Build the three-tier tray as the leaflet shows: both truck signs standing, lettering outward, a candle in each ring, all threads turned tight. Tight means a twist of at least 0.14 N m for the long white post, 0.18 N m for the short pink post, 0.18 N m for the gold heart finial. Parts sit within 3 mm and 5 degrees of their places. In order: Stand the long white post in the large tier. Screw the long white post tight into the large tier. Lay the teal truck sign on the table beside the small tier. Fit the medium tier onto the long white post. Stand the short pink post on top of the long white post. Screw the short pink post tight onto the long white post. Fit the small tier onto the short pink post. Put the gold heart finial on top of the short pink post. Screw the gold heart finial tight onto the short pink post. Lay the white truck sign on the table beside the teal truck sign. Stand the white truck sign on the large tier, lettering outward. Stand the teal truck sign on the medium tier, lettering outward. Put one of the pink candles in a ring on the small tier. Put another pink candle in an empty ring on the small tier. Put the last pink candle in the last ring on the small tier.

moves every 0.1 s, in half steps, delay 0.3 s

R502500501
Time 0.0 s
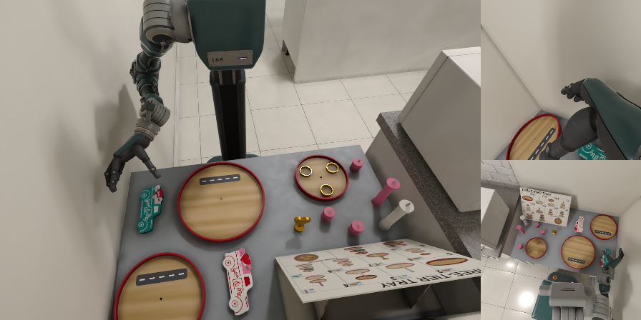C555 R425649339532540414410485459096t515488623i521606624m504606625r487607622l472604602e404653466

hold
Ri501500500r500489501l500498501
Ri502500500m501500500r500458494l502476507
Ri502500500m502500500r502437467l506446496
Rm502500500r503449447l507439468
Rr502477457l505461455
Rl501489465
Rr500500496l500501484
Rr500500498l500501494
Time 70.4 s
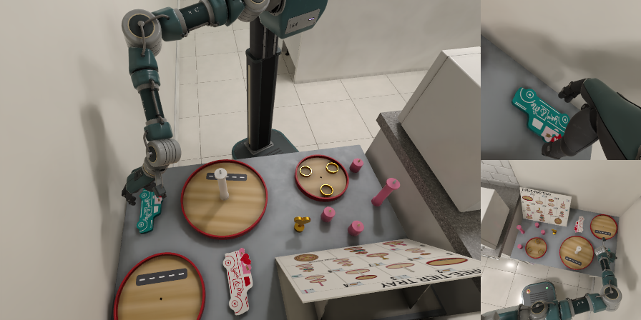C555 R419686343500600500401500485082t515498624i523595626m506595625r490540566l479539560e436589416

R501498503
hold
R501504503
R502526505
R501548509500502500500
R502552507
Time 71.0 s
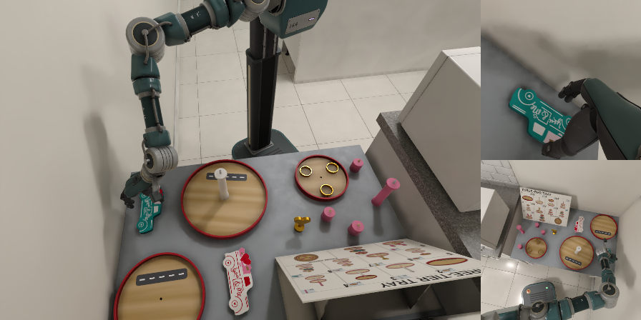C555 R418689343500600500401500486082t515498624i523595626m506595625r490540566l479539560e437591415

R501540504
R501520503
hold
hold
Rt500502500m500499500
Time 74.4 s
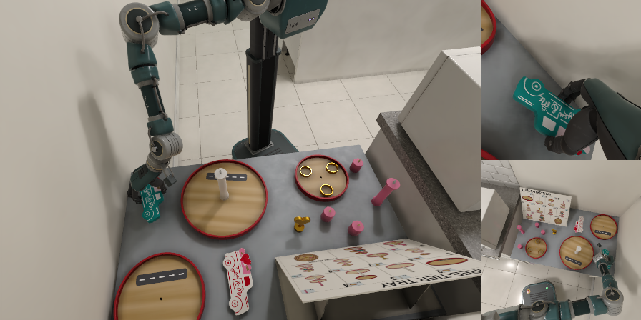C555 R424686352499600500413499450064t515509624i524588625m506588625r490542557l478541551e431579425

R594482558498418499500
R600486558499420497500
R605490558500422500500
R606492554500428500500
R607496552500434500500
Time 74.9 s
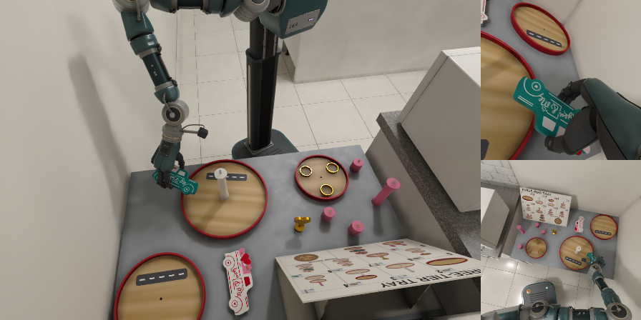C555 R446680366500600499469499405064t515509625i524587625m506587625r490543556l478542551e429567437

R608498550500438500500
R610502549498442499500
R611504547498448499500
R611508545500454500500
R612510543500458500500
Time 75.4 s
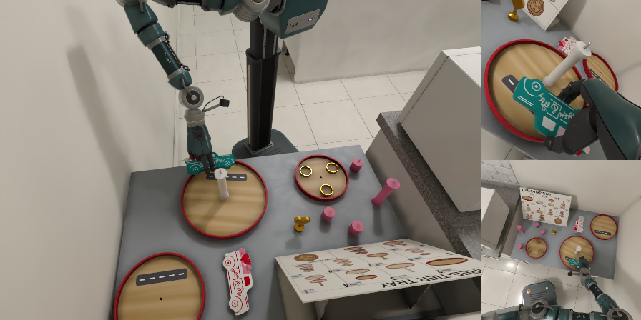C555 R474679380500600499530499405064t515509625i524587625m506587625r490543556l478542551e429567438

R613514541501462498500
R611518539500466500500
R611522534500470500500
R611528528498472499500
R605532522498476499500
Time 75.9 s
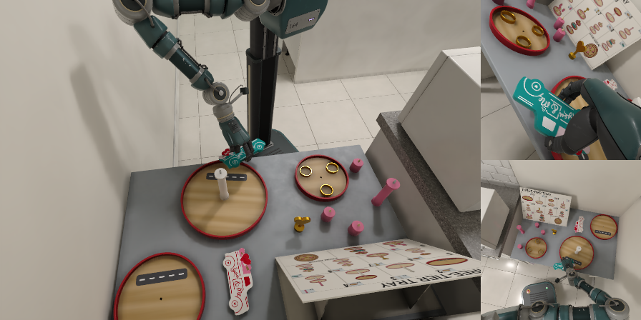C555 R503682391500600499565499424064t515509625i524587625m506587625r490543556l478542551e431578425

R592534515500480500500
R571530508500484500500
R554526504498488499500
R534518501498492499500
hold
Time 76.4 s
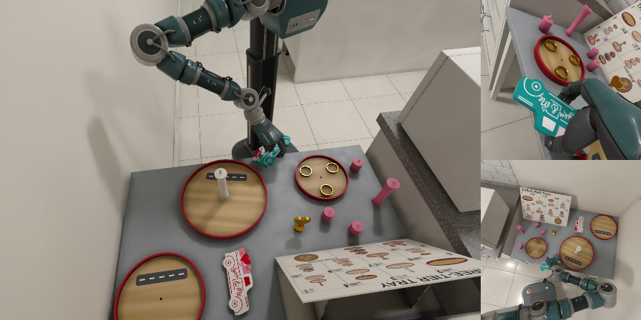C555 R529691396500600499580499440064t515509625i524587625m506587625r490543556l478542551e440600412

hold
R499498502500500500500
hold
hold
R502502501
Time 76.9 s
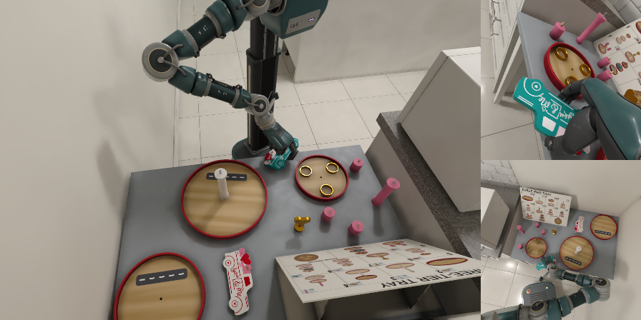C555 R534694396500600498583499444064t515509625i524587625m506587625r490543556l478542551e442604410

R503510499
R503514497
R503516497
R503514497
R502512501
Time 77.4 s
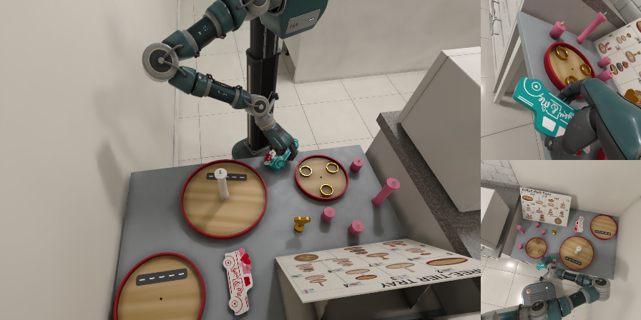C555 R535695396500600498583499444064t515509625i524587625m506587625r490543556l478542551e443606410

R501510503
R501510503
hold
hold
hold
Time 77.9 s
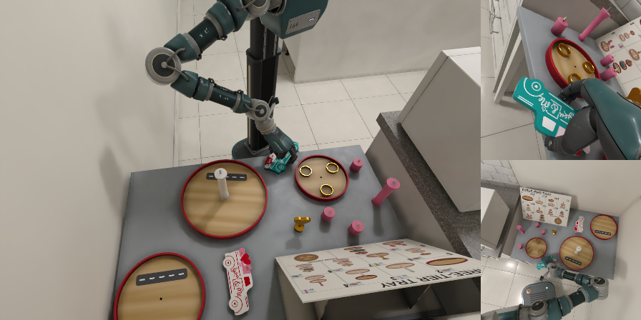C555 R535699395500600498583499444064t515509625i524587625m506587625r490543556l478542551e444608409

Rt501513499i500494500m499493499
Rt500504500i500498500m500498500
Rt500499500i500501500m500501500
Rt500499500i500502500m500501500
Rt500498500i500502500m500502500
R501500503t500498500i500502500m500502500
Rt500494500i500505500m500506500r500499502l500499501
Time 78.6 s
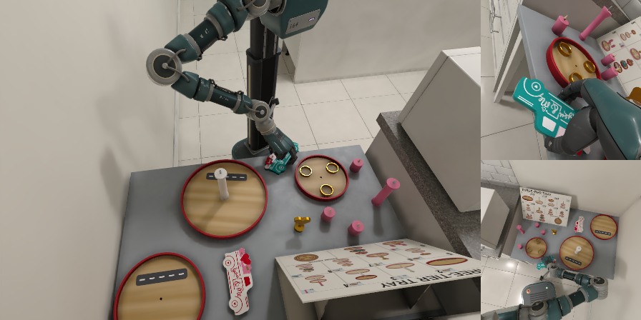C555 R535699395500600498583499444067t515507624i524589625m506589625r490543556l478542551e444608409

Ri500503500r500499504l501498503
Rm500505500l501498506
Rr500499506l500500504
R499494502l500500502
R499472502r500499505l500500502
R501456503m500499500r500500502
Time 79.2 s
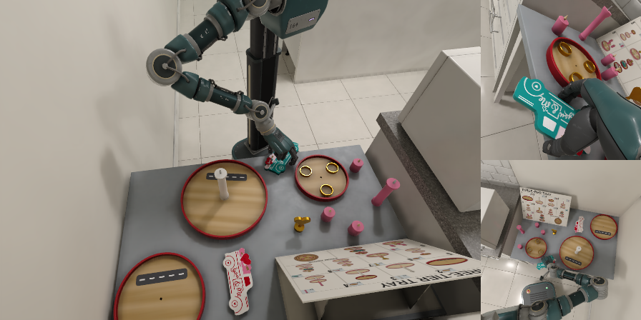C555 R535700395500600498583499444078t515501624i524593625m506595625r490542560l478540555e444608409

R501466503m500498500r500500502
Rl501500501
hold
Rl500500501
hold
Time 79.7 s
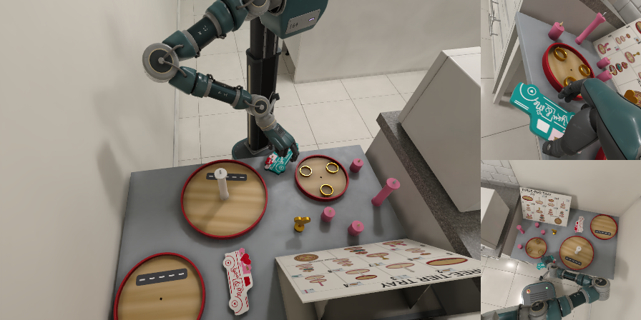C555 R535693395500600498583499444078t515500624i524593625m506594625r490540565l478540558e443605410

Rt500498500i500503500m500501500r500499502
Rt500494500i499507500m499504500r500498515l501497507
Rt500490499i498507500m499509500r498511540l501501528
Rt500490498i497506499m498511500r497550553l497526547
Ri498506499r496566538l492561537
Rr499553514l493558516
Rr501521499l496539495
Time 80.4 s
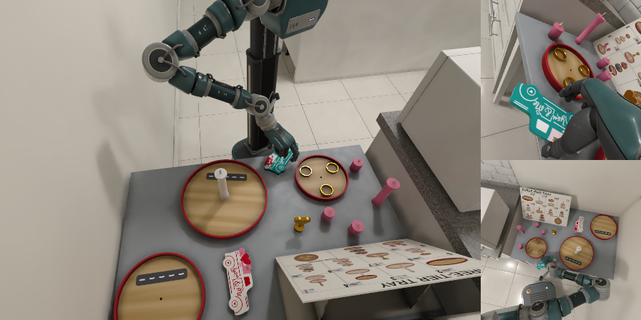C555 R535693395500600498583499444093t515493624i522600625m505600625r489542596l480537578e443605410

Rm500501500r501508498l500512495
Rl500506496
hold
R501496498t500510502i500497501m500496500r500496500l500497501
R501482485t500516502i500491501m500491500r500490500l500494503
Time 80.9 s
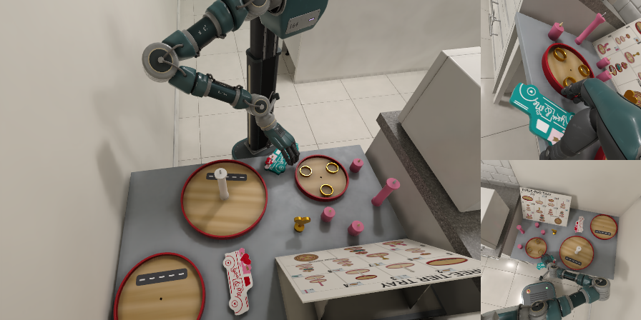C555 R535693395500600498583499444096t515488623i521606624m504606625r487605622l472602604e443605410

R502466469497502501500t500517501i500489501m500488500r500487500l500490504
R500452451497504501500t500513500i500488500m500488500r500488500l500488503
R494442437496506501500t500512500i500489500m500488500r500487500l500487502
R486436423492506499500t500514500i500489500m500488500r500488500l499491500
R478436418490508499500t500515500i500489500m500488500r500488500
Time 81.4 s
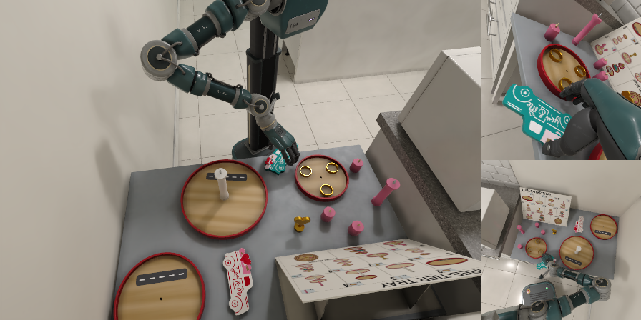C555 R535689391500600498582499443076t515504624i521595626m504596625r487595621l473591609e442602410

R469440413490510499500t500512500i500489500m500488500r500488500l500494499
R459446410488510498500t500509500i500488500m500488500r500488500l500491499
R452454411486512497500t500507500i500488500m500488500r500488500l500490500
R446460411486512497500t500502500m500490500r500495500l500496500
R439468413486514497500t500502500i500494500m500495500r500495500l500497500
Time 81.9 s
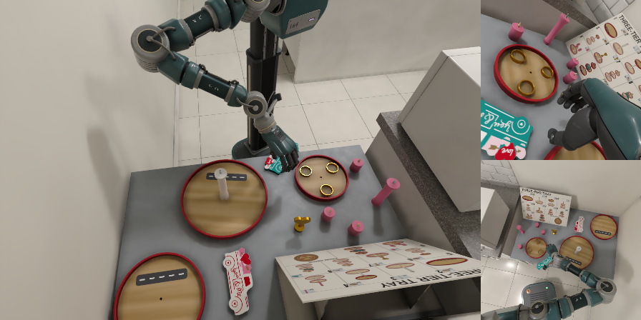C555 R530673369500600491578494438039t515523624i521577626m504577625r487576621l473576610e438593413

R434474416486516497500t501503499i500497499m500499499r500498500
R431482419486518497500t501511497i500494498m500498499
R426486419487518495500t500502500i500498500m500499500
R421490422487518495500t500506499i500496500m500497500
R420496426487520495500t501509497i500494498m500496499
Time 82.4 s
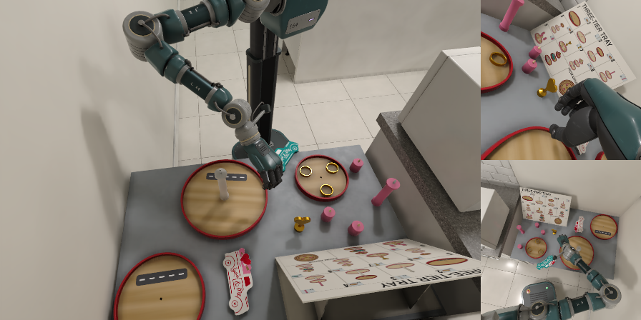C555 R514665345501598479570484430022t515529624i521565625m504566625r488566621l472568609e435588417

R417502429487522495500t500496501i500502500m500500501
R416506431487524494500
R413510434487526494500m500502501
R412516438489526494500
R408520441490528492500
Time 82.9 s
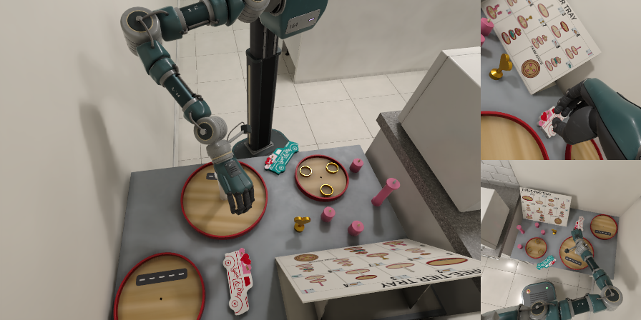C555 R493664324501595468555473421012t516536623i521561624m504563625r488566621l472568609e435587418

R407524444490530492500t500499500
R408530453490532492500
R410536460491532490500
R412546472491534490500
R415554483491536490500e519542483
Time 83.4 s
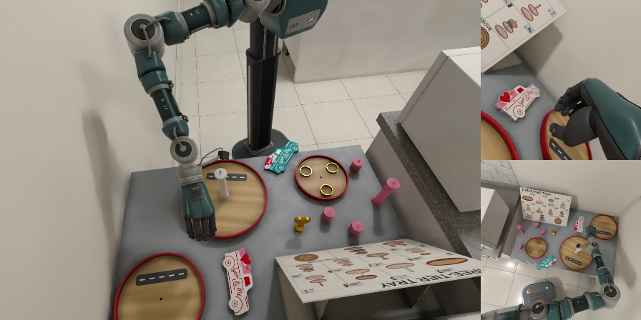C555 R469669308498591460532462413021t515529624i521565625m504565625r488566621l472568609e437592414

R429556503491534490500
R447552518491528490500
R468548531494520494500
R483532530495514496500
R497516520
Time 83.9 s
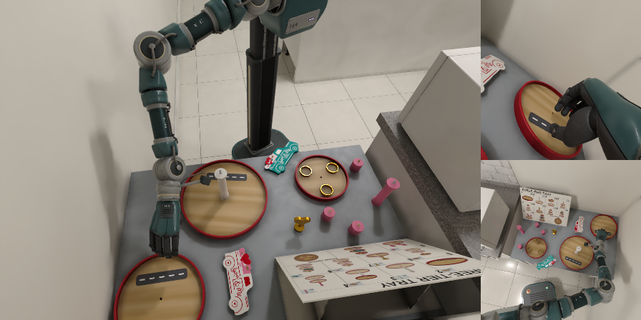C555 R446684304493588454500454411021t515529624i521565625m504565625r488566621l472568609e440601412

hold
hold
R501498503
R501498503
R502502501
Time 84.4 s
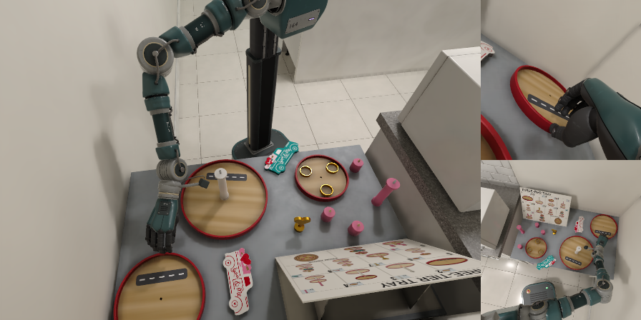C555 R444688307491587452494452413021t515529624i521565625m504565625r488566621l472568609e440602412

R498518493
R493538485
R494542481
R497534484
R498516493
hold
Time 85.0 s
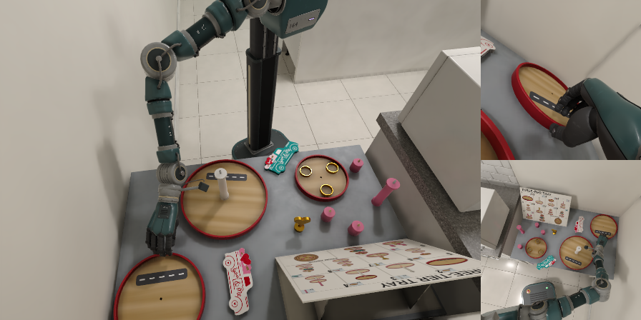C555 R442694305492588452494452413021t515529624i521565625m504565625r488566621l472568609e444610410

hold
Rt499496501
Rt499498501i500499500m500497500r500497500l500497500
Rt499501501i500496500m500495500r500495500l500495500
Rt499501501m500495500r500495500l500495500
Rt499499501i500496501m500494500r500495500l500495500
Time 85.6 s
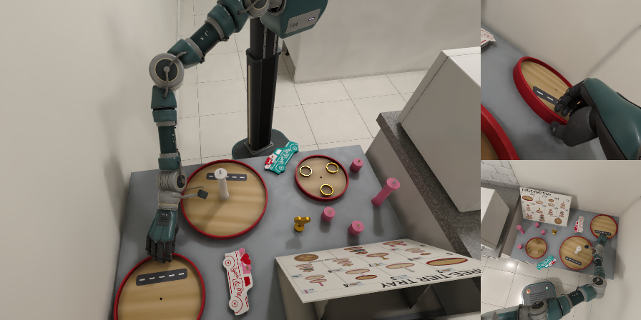C555 R442697303492587452494452413017t516532624i521565625m504564625r488565621l472567609e446613409

Rt499496501i500496501m500495500r500495500l500495500
Ri500495500m500494500r500495500l500495500
Ri500493499m500494499r500500499l501495500
Ri500493499r500501499l501495500
Rm500499499l500496500
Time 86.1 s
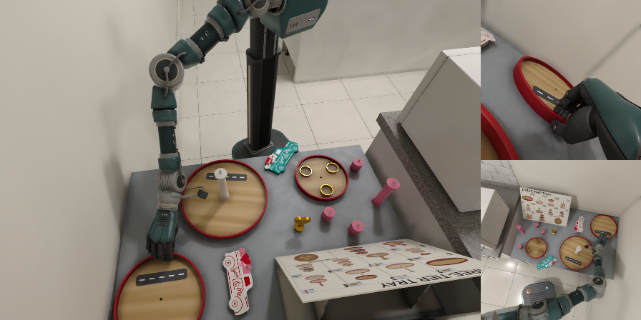C555 R442697303491587452494452413008t516534624i521558626m504556626r487558622l472559609e446613409

Rt500507499i500497499m500497499l500495500
Rt502521492i499491495m500493496r500498500
Rt504534483i499484491m501489494r501496499
Rt505535481i499482490m501487493r501495498
R503496503495498502500t505533482i500480490m501486493r501494498l500499500
